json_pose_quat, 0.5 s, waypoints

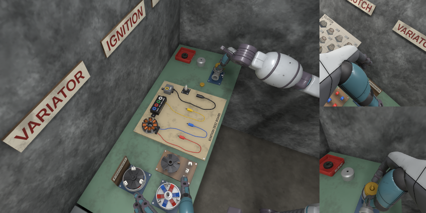R 419 -778 107, 41 -10 -91, -27 -96 -1, 23, tips 21 29 153, 22 88 154, 9 55 79. L 597 5 315, 47 -75 -47, -86 -52 -3, 119, tips 21 13 152, 30 -130 154, 6 -130 154. Base. Camera 537 133 921, 17 -56 -81, -98 -20 -7
{"right": {"position": [0.419, -0.778, 0.107], "rotation": [0.023, 0.967, -0.133, 0.215], "gripper": 0.023, "thumb": [0.021, 0.029, 0.153], "index": [0.022, 0.088, 0.154], "middle": [0.009, 0.055, 0.079]}, "left": {"position": [0.597, 0.005, 0.315], "rotation": [0.244, 0.742, -0.427, 0.456], "gripper": 0.119, "thumb": [0.021, 0.013, 0.152], "index": [0.030, -0.130, 0.154], "middle": [0.006, -0.130, 0.154]}, "base": [0.000, 0.000, 0.000]}

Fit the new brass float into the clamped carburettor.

{"right": {"position": [0.419, -0.778, 0.101], "rotation": [0.025, 0.966, -0.137, 0.216], "gripper": 0.022, "thumb": [0.021, 0.028, 0.153]}}
